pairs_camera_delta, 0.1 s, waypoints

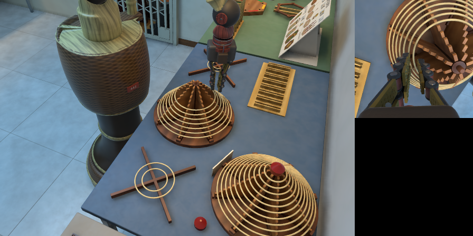R 146 -125 1009, 0 68 73, -100 1 -1, 13. Base. Camera 825, 0 -68 -73

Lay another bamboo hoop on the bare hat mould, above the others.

position x=-24 y=+16 z=-57 rotation rx=+0.2 ry=-0.2 rz=+0.2
